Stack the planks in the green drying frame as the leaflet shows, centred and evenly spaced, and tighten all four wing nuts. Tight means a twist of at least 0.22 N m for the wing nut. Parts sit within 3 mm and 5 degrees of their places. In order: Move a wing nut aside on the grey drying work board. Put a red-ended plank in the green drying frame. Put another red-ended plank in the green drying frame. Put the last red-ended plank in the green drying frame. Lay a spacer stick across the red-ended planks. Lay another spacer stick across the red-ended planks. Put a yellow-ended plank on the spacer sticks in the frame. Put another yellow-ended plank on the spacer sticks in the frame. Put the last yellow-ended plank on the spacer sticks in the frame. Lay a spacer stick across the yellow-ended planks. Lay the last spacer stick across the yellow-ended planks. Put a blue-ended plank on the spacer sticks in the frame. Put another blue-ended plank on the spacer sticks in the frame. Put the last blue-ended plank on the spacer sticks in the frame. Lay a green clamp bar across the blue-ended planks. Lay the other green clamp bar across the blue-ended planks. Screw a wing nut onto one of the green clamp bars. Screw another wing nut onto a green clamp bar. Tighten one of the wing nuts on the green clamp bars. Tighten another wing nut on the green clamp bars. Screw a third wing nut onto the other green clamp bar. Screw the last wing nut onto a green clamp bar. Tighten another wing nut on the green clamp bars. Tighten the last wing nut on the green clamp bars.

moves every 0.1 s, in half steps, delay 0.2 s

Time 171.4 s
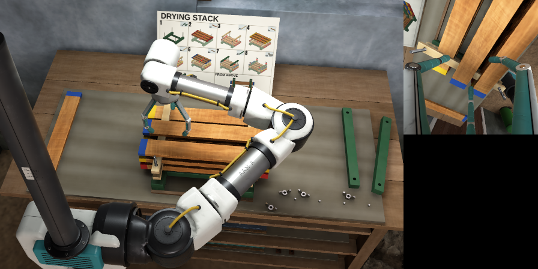C554 R470784468499600503486503401106t500436699i549529699m451529700e547722418

R366496518500554502500t500504500e396488567
R368498519500556502500e393490560
R368498519500556502500e392488552
R368498519500556502500e385488547
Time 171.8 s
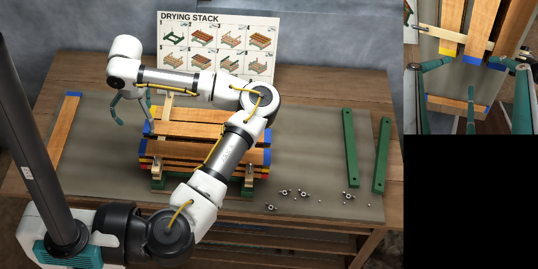C554 R447784472501600503458503409103t500441699i550529700m450529700e529719432

R366500518500554502500e382490541
R368502519500554502500
R368506519500554502500
R370510519502556500500
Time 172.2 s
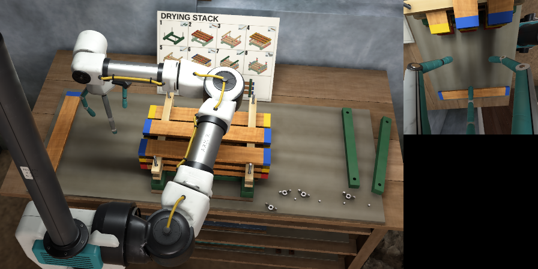C554 R423784476501600502430502429102t500442699i550529700m450529700e508717441

R370518519502556500500
R373528517502556502500e374512507
R377540518500554502500e375518499
R383552517502554502500e380528494
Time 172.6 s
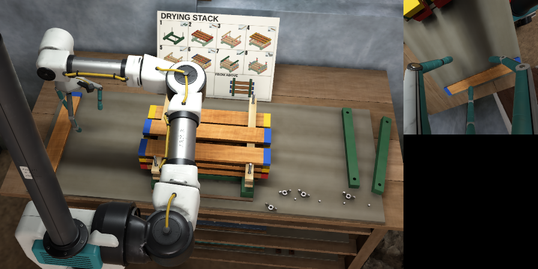C554 R400786480502600501410502457102t500442699i550529700m450529700e485717446

R397568515502554502500e396540490
R414582511502552502500e413550488
R442586508502542502500e437552492
R465582503502528502500e462548495
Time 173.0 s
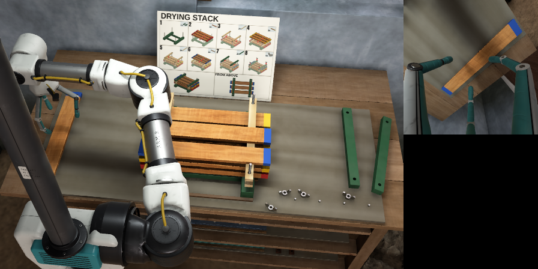C554 R380795483501600500401501489102t500442699i550529700m450529700e463721445

R484564502502516502500
R494546497502506502500
R500522498
hold
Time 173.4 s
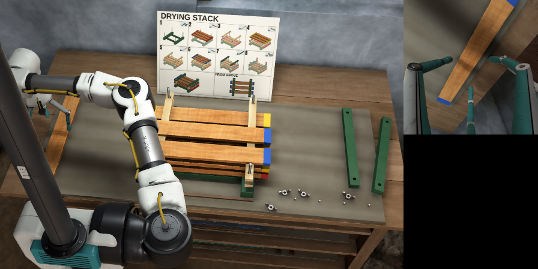C554 R371810484500600499400500510102t500442699i550529700m450529700e454730444

R500500498
hold
hold
hold
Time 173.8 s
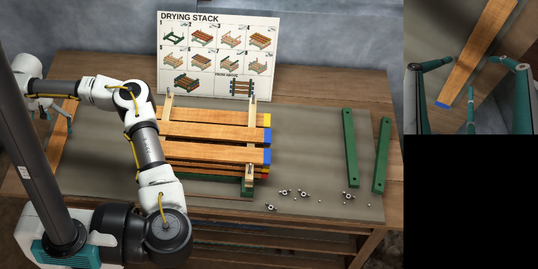C554 R371813484500600500401500511102t500442699i550529700m450529700e454731444

hold
hold
hold
R502498498
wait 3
R501508496
R501520496
R501530496
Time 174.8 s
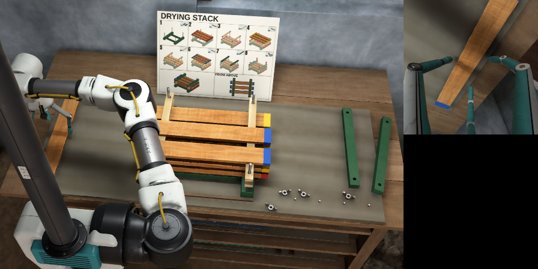C554 R372813484500600500401500510102t500442699i550529700m450529700e454731444

R500530498
R500524498
R500516498
R500508498
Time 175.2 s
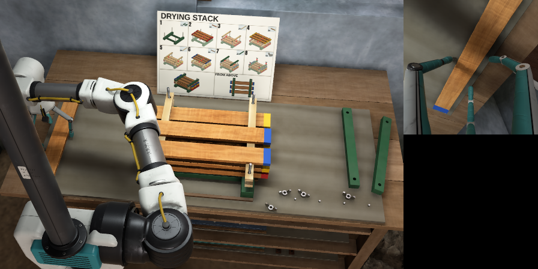C554 R372817484500600500401500511102t500442699i550529700m450529700e454734444

hold
hold
hold
Rt500506500i495497500m505497500
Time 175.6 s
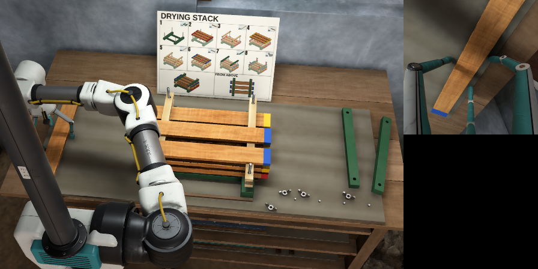C554 R372820484500600500401500510102t500442699i550529700m450529700e454735444

Rt500512500i490494500m509494500
Rt500512500i490494500m510494500
Rt500512500i490494500m510494500
Rt500512500i490494500m511494500
Rt500499500i490494500m511494500
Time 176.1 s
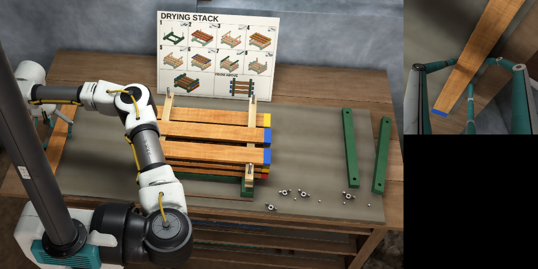C554 R372820484500600500401500510079t500454699i540523700m460523700e454735444

R498498498t500505499i495496499m505496499
Rt500518496i483487495m516488495
Rt500533493i473481491m526482491
Rt500536491i470477489m529478489
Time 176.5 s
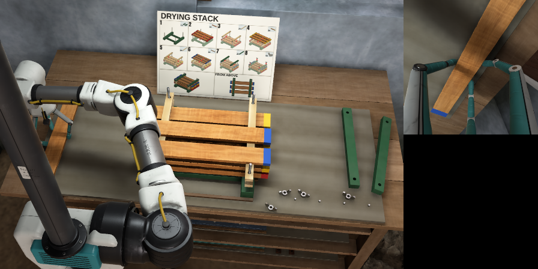C554 R372820484500600500401500510066t500456699i532520700m469520700e454735444

Rt500540490i476475491m524475491
Rt500537491i486474493m514474493
Ri490473493m511473493
Ri491472493m509472493
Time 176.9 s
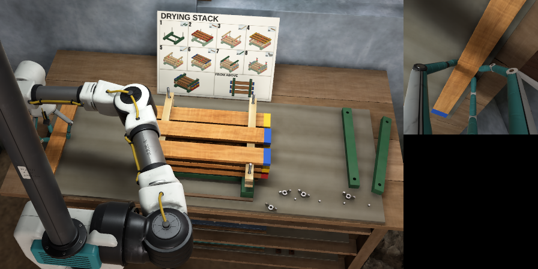C554 R372820484500600500401500510049t500458699i517519696m483519696e454736444

Ri492472493m508472493
Ri493472494m507471494
R500488498i494472494m506471494
R500474498i495471494m505471494
R504448499500496500500i497471494m504471494
R510422497500488500500i498471495m503471494e514456502
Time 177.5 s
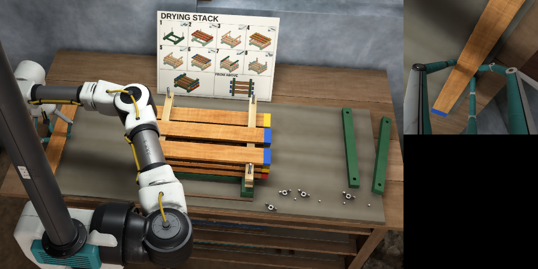C554 R372819484500600500401500510049t500456699i517517697m482517697e454735444

R525398497500476500500e530442504
R545384498500466500500e548434506
R567386497500460500500
R589398498500456498500
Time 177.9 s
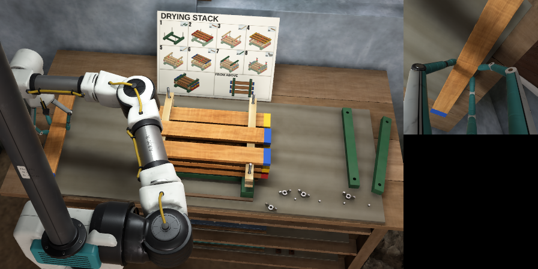C554 R374806484500600500400500501049t500454699i518516697m482515697e457729445

R607416496500456498500
R620432496500456500500
R628448497498458500500e620478496
R632462497498456498500e618484490
